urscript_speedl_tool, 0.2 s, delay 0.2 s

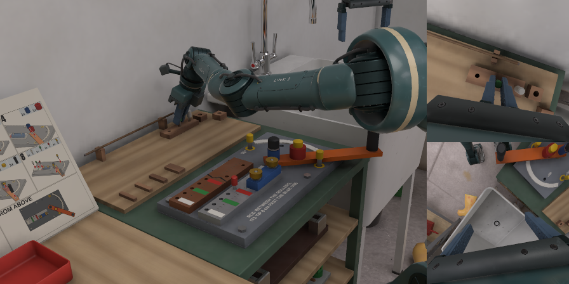R 375 317 1302, 0 100 0, -97 0 -26, 110. L -127 557 1362, -34 91 23, 54 -1 84, 12. Base. Camera 581, -2 42 91, 100 5 0

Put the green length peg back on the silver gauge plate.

speedl(in_tool([0.000, 0.000, 0.000, 0.00, 0.00, 0.00]), a=5) # right
rq_move(0) # right
speedl(in_tool([0.011, 0.000, -0.024, 0.00, 0.00, 0.00]), a=5) # left
rq_move(254) # left
set_base([0.000, 0.000, 0.00])
